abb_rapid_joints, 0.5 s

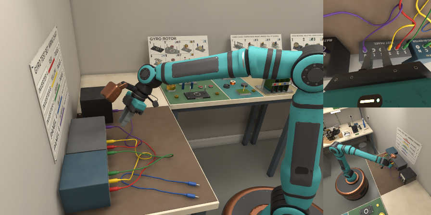R joints 25 6 103 34 52 -68, 755 -213 101, 51 25 -83, -45 89 -1, 23. Base. Camera 638 604 663, -4 -86 -51, -100 3 4
MoveAbsJ [24.8,5.7,103.4,33.6,52.4,-68.2], vmax, fine, tool0;
g_MoveTo 23.1;
Set_base [0.0,0.0,0.0];

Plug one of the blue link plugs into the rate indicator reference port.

MoveAbsJ [22.4,3.0,107.1,33.9,74.5,-103.6], vmax, fine, tool0;
